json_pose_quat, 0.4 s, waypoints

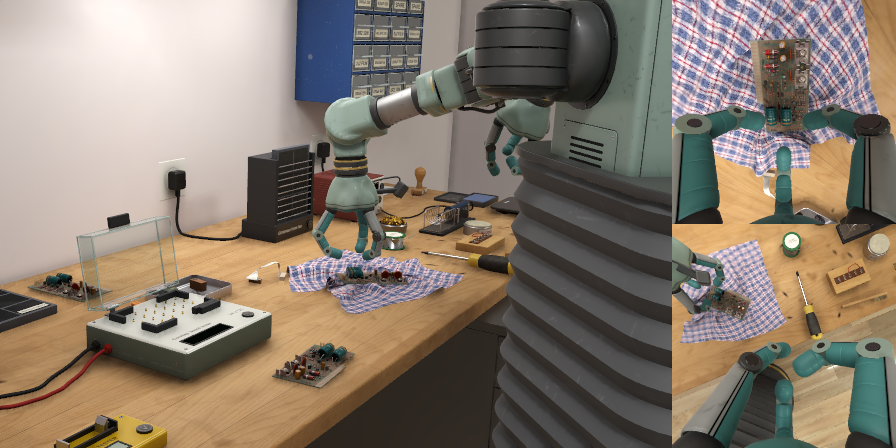R 524 2 976, 44 19 -88, -7 -97 -24, 10, tips 0 0 146, 16 9 109, -16 10 108. L 575 239 807, -5 -8 -100, -89 -46 8, 46, tips 0 31 133, 27 -16 133, -26 -16 132. Camera -817 650 1215, 94 -25 -23, -25 -97 4
{"right": {"position": [0.524, 0.002, 0.976], "rotation": [0.111, -0.967, 0.064, -0.222], "gripper": 0.010, "thumb": [0.000, 0.000, 0.146], "index": [0.016, 0.009, 0.109], "middle": [-0.016, 0.010, 0.108]}, "left": {"position": [0.575, 0.239, 0.807], "rotation": [0.048, 0.854, -0.518, 0.002], "gripper": 0.046, "thumb": [0.000, 0.031, 0.133], "index": [0.027, -0.016, 0.133], "middle": [-0.026, -0.016, 0.132]}}

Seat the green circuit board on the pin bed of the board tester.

{"right": {"position": [0.524, 0.002, 0.977], "thumb": [0.000, 0.001, 0.146], "index": [0.017, 0.009, 0.109], "middle": [-0.016, 0.010, 0.109]}, "left": {"position": [0.578, 0.238, 0.770], "rotation": [0.046, 0.860, -0.507, -0.016]}}
